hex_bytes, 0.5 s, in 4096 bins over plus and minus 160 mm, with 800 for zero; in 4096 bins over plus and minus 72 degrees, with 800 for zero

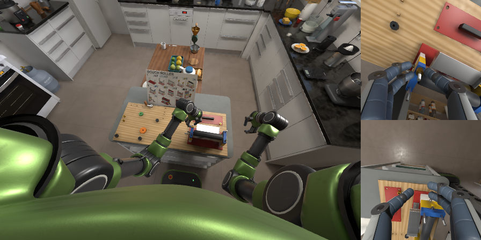R 436 723 327, 0 100 -1, 7 -1 -100, 27, tips 0 -23 146, 12 21 146, -12 22 147. L 87 757 370, -3 100 -4, 98 4 17, 22, tips 0 16 146, 12 -27 146, -12 -20 148. Base. Head 8 62. Camera 1825, 0 88 47, 100 0 0

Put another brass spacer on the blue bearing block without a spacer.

55D455B5D8007FF7ABC748007FF7F2800811802800800800A5A34A69E7DF800604BDB8008388008008508018007F07FA800800800800800
